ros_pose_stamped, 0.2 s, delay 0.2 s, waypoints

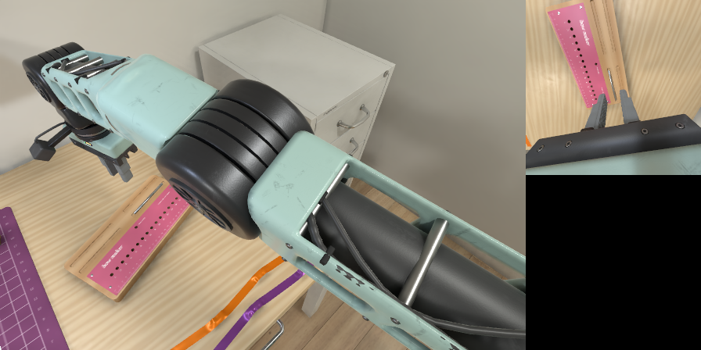R 932 26 898, 5 2 -100, 93 36 6, 24. Camera 452 60 1352, 47 -42 -78, -67 -74 -1
pose: {position: {x: 0.9319, y: 0.0263, z: 0.8984}, orientation: {x: 0.565, y: 0.825, z: 0.023, w: 0.015}}
gripper: {position: 0.0240}

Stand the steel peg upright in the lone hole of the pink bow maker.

pose: {position: {x: 0.9317, y: 0.0263, z: 0.8638}, orientation: {x: 0.560, y: 0.828, z: 0.021, w: 0.016}}
